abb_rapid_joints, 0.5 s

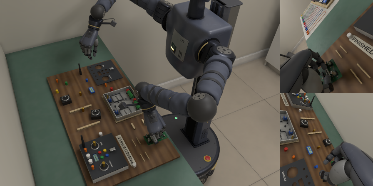R joints 114 75 -111 123 88 -52 14, 469 -253 164, 0 0 -100, 81 59 0, 8, tips 15 31 124, 16 62 126, 6 44 74, -10 40 66, -21 39 59. L joints 102 44 -122 124 80 -103 162, 389 273 50, -12 2 -99, -10 -99 0, 8, tips 18 -31 107, 18 -62 108, 6 -45 62, -10 -43 56, -22 -42 51. Torso joints 630. Base. Camera 764 894 1018, -32 -64 -69, -90 44 1
T_ROB_R: MoveAbsJ [113.8,75.3,-111.1,123.2,88.0,-52.0,13.6], vmax, fine, tool0;
T_ROB_R: g_MoveTo 7.6;
T_ROB_R: Set_thumb [14.9,30.6,124.2];
T_ROB_R: Set_index [15.6,62.4,125.6];
T_ROB_R: Set_middle [6.2,44.0,73.7];
T_ROB_R: Set_ring [-9.6,40.2,65.8];
T_ROB_R: Set_little [-21.1,39.0,59.4];
T_ROB_L: MoveAbsJ [102.3,43.7,-121.8,124.4,79.7,-103.5,161.7], vmax, fine, tool0;
T_ROB_L: g_MoveTo 7.5;
T_ROB_L: Set_thumb [17.7,-30.8,106.7];
T_ROB_L: Set_index [17.8,-61.8,107.8];
T_ROB_L: Set_middle [6.3,-44.9,62.4];
T_ROB_L: Set_ring [-10.0,-42.7,56.0];
T_ROB_L: Set_little [-21.7,-41.6,50.8];
Set_torso [630.1];
Set_base [0.0,0.0,0.0];

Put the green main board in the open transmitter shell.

T_ROB_R: g_MoveTo 7.7;
T_ROB_R: Set_thumb [14.7,30.6,124.2];
T_ROB_R: Set_index [15.5,62.2,125.6];
T_ROB_R: Set_middle [6.1,44.0,73.8];
T_ROB_R: Set_ring [-9.6,40.3,65.6];
T_ROB_R: Set_little [-20.9,38.9,59.4];
T_ROB_L: MoveAbsJ [105.5,25.3,-120.3,113.6,96.3,-101.4,165.1], vmax, fine, tool0;
T_ROB_L: g_MoveTo 0.0;
T_ROB_L: Set_thumb [17.8,-36.0,104.1];
T_ROB_L: Set_index [18.9,-55.9,105.1];
T_ROB_L: Set_middle [6.3,-44.9,62.3];
T_ROB_L: Set_ring [-10.1,-42.3,56.0];
T_ROB_L: Set_little [-20.9,-40.8,51.2];
Set_torso [630.9];
